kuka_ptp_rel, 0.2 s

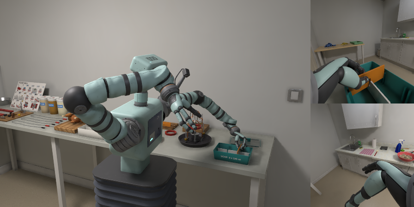R joints 37 133 7 127 -117 105 -65, 363 -364 1360, 74 10 -67, 3 -99 -12, 81, tips 13 -10 103, 18 89 104, 3 90 105. L joints 62 83 -106 64 -141 -70 -53, 455 449 944, -8 -70 -71, -95 26 -15, 0, tips 15 -37 102, 19 -49 104, 4 -46 101. Torso joints 305. Base. Camera 540 -1184 1633, -34 91 -25, 94 35 -2

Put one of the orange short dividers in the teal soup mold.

R: PTP_REL {A1 -0.13, A2 0.01, A3 0.08, A4 -0.04, A5 0.01, A6 -0.05, A7 0.03}
L: PTP_REL {A1 -0.73, A2 -0.73, A3 0.17, A4 -0.86, A5 0.47, A6 -0.29, A7 -0.39}
